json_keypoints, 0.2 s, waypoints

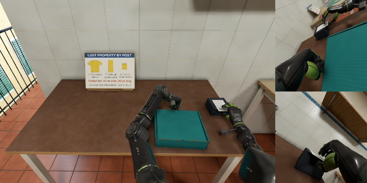R 760 -29 878, 80 32 -50, 47 18 87, 22, tips 15 30 124, 21 65 125, 4 67 125, -12 66 122, -27 68 109. L 657 270 866, 7 -6 -100, -73 68 -9, 0, tips 13 -39 121, 23 -50 125, 3 -50 125, -13 -51 122, -27 -53 109. Base. Camera -127 211 1572, 74 31 -60, 39 -92 -1
{"right": {"points": [664.0, -67.6, 937.9, 750.6, -32.5, 859.8, 770.1, -25.0, 896.0], "thumb": [15.4, 29.5, 123.7], "index": [20.9, 65.3, 125.3], "middle": [4.1, 67.3, 125.2], "ring": [-12.3, 66.3, 121.7], "little": [-27.0, 68.2, 108.8]}, "left": {"points": [648.9, 277.7, 985.1, 649.9, 276.8, 864.7, 664.5, 263.2, 866.6], "thumb": [12.8, -38.6, 120.7], "index": [23.1, -50.2, 125.3], "middle": [3.2, -49.9, 125.2], "ring": [-12.6, -50.6, 121.7], "little": [-27.2, -53.0, 109.4]}, "base": [0.0, 0.0, 0.000]}

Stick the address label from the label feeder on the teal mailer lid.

{"right": {"points": [664.5, -68.0, 938.8, 750.8, -32.5, 860.8, 769.5, -25.4, 894.7], "thumb": [15.0, 31.7, 123.1], "index": [21.0, 63.8, 124.8], "middle": [4.1, 66.9, 125.2], "ring": [-12.3, 66.2, 121.7], "little": [-27.0, 68.0, 108.8]}, "left": {"points": [649.2, 277.7, 985.0, 650.2, 276.7, 864.6, 664.8, 263.2, 866.5], "thumb": [14.7, -50.5, 116.5], "index": [21.6, -43.0, 122.7], "middle": [4.3, -45.9, 123.3], "ring": [-12.5, -51.2, 122.0], "little": [-26.9, -53.0, 109.4]}, "base": [-0.2, 0.0, 0.000]}
